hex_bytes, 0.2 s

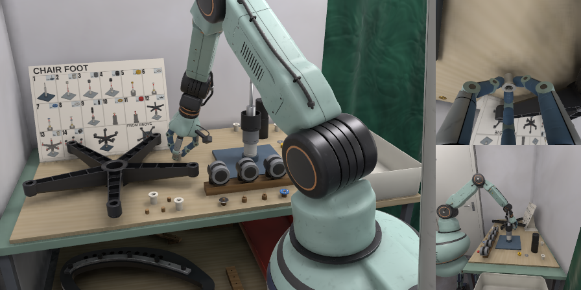R -132 529 1154, -28 93 22, -91 -19 -37, 16, tips 0 -16 146, 15 9 146, -12 7 145. Base. Camera 581, -1 40 92, 100 2 0

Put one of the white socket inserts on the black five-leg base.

80A7F67F98588CC818FF3800800800800800800800800800800800800
